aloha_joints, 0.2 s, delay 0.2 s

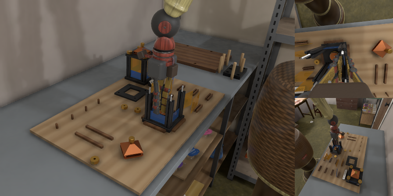R joints -35 17 41 98 0 23 -151, 430 282 85, 0 0 -100, -10 99 0, 13. Torso joints 321. Camera -21 871 546, 56 -66 -50, -74 -67 5
[-0.613, 0.302, 0.720, 1.707, 0.000, 0.407, -2.629, 0.10, 0.321]

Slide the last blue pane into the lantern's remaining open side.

[-0.580, 0.163, 0.648, 1.770, 0.000, 0.552, -2.393, 0.13, 0.321]
